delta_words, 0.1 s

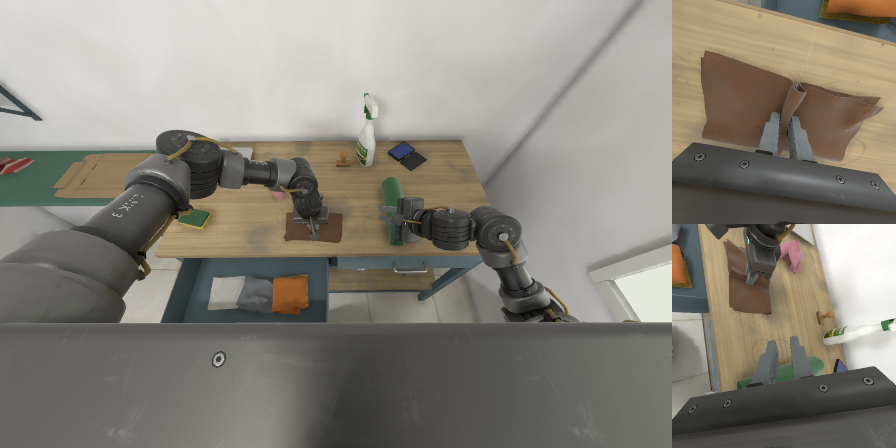R 139 544 364, -51 61 61, -1 -71 71, 18. L -81 707 419, 0 98 17, -100 0 2, 14. Base. Head 0 59. Camera 1572, 0 86 52, 100 0 0

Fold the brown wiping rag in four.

R away 1 L down 3 tipleft 1 close 6
